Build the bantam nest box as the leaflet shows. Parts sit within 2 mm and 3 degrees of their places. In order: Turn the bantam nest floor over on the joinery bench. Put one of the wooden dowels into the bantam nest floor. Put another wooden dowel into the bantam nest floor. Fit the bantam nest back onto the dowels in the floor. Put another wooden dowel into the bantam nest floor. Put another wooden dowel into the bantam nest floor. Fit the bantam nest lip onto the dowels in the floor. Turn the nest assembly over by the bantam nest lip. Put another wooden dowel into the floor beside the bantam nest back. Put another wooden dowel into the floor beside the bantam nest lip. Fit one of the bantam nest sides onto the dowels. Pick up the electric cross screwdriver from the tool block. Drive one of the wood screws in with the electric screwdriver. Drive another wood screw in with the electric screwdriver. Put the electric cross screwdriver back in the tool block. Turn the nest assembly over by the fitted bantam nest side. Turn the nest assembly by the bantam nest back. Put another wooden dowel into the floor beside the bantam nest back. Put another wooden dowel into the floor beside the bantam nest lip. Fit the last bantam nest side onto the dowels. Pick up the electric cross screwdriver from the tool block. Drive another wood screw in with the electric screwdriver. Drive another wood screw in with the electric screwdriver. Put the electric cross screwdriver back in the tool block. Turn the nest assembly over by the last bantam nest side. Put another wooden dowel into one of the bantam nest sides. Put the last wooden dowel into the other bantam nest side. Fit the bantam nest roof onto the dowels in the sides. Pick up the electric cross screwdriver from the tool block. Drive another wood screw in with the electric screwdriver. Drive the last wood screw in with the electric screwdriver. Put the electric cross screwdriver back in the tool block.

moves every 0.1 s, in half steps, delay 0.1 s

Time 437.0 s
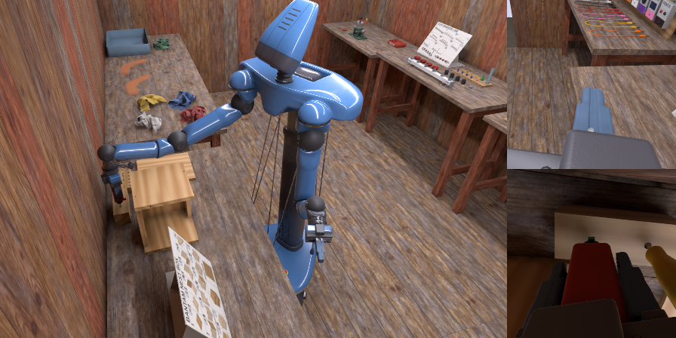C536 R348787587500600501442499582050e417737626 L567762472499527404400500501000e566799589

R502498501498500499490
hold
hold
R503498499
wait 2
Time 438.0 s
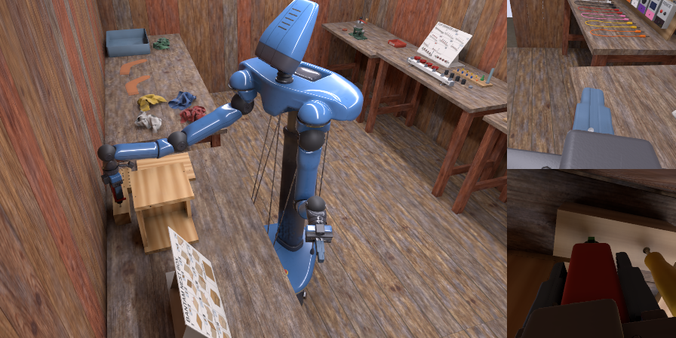C536 R348787586499600501431499573050e417738626 L567762472499527404400500501000e566799589

hold
hold
hold
R500500500500504500500
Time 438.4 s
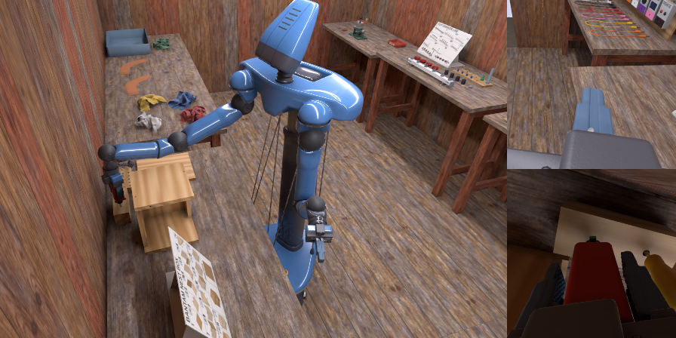C536 R348786586499600500430500572060e417738626 L567762472499527404400500501000e566799589

R500500500500518500500
R500500500500530500460
R502500501500522500460
R502498501500508500460
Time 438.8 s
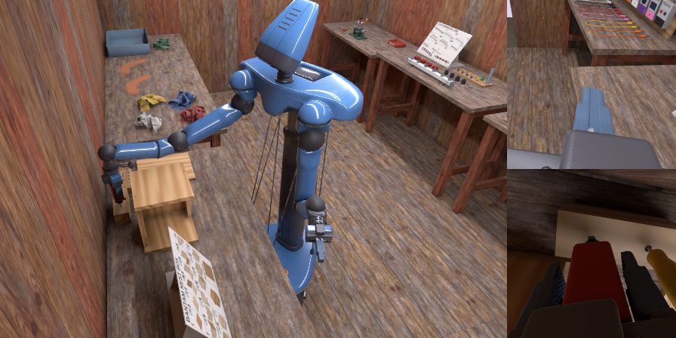C536 R348787586500600500440500580060e417738626 L567762472499527404400500501000e566799589

hold
R500500500500500500460
R500500500500500500490
R500500500500500500490
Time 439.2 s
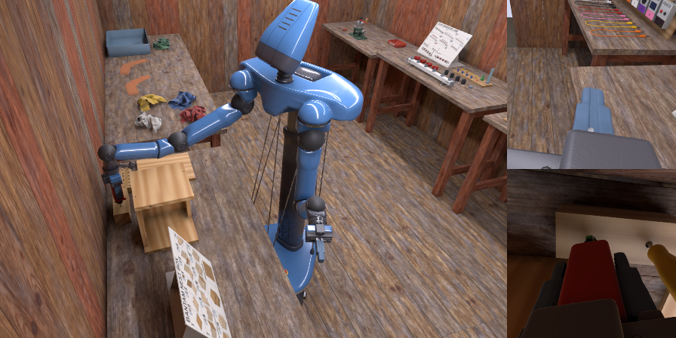C536 R348787586500600500443500582046e417738626 L567762472499527404400500501000e566799589

R500500500500500500490
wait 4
R500476500
R497452501
R497432501
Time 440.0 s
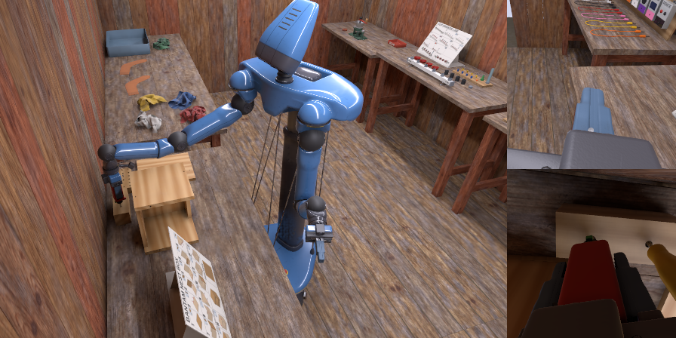C536 R348784586500600500443500582046e416736626 L567762472499527404400500501000e566799589

R499424502
R500426500
R496434502498500503500
R484444511490500512500
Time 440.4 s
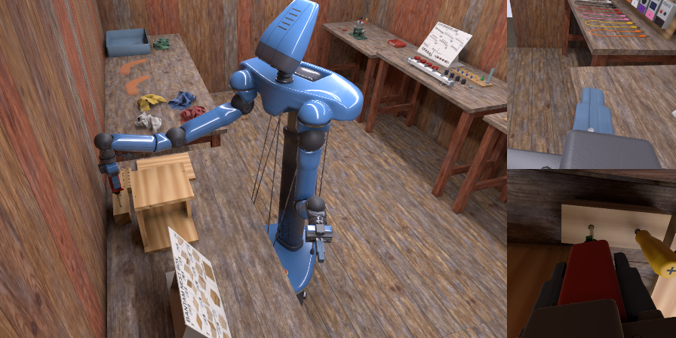C536 R348768586499600500443500582046e415730625 L567762472499527404400500501000e566799589

R472448525479502522500
R470446545468504525500
R472440560459506524500
R481438568457504520500
